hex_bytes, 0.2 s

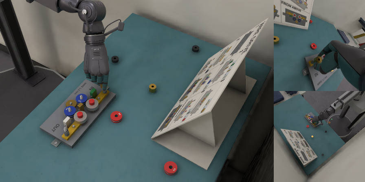R -103 814 706, -1 100 0, 13 0 -99, 6, tips 17 30 122, 15 70 123, 7 32 69, -8 28 65, -17 31 57. Base. Camera 890, 1 77 63, 100 -1 0

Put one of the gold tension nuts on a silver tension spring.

8027FE80480280032CF16800800800800800800800800800800800800800800800800800800
